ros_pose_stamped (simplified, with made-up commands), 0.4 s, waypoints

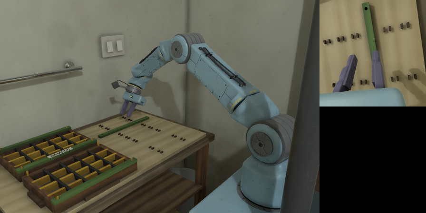R 697 -7 86, -1 61 -79, 100 2 0, 31. Base. Camera -173 700 500, 64 -69 -33, -73 -68 -1
pose: {position: {x: 0.6974, y: -0.0072, z: 0.0859}, orientation: {x: -0.664, y: -0.676, z: -0.226, w: 0.229}}
gripper: {position: 0.0307}
base: {forward: 0.0000, left: 0.0000, turn_left: 0.000}

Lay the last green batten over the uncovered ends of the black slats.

pose: {position: {x: 0.7046, y: -0.0148, z: 0.0651}, orientation: {x: -0.664, y: -0.675, z: -0.227, w: 0.227}}
base: {forward: 0.0001, left: 0.0002, turn_left: 0.000}
